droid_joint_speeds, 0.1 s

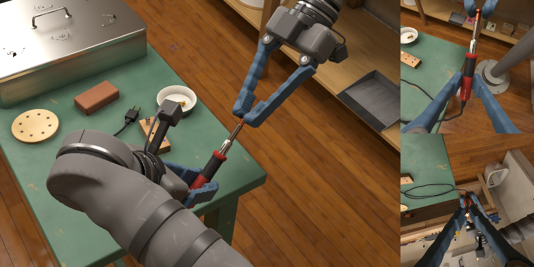R joints 112 26 -111 107 100 -33 38, 552 95 1085, 31 67 -68, -84 52 14, 9. L joints 73 34 -60 59 -111 126 47, 593 184 1000, -31 -63 -71, -90 44 1, 19. Camera 451 641 1627, 21 -65 -73, -94 -34 4

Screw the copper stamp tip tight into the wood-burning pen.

[0.16, -0.09, -0.21, -0.05, 0.21, 0.22, 2.03, 1.00, 0.00, 0.00, 0.00, -0.01, 0.00, 0.00, -0.01, 1.00]
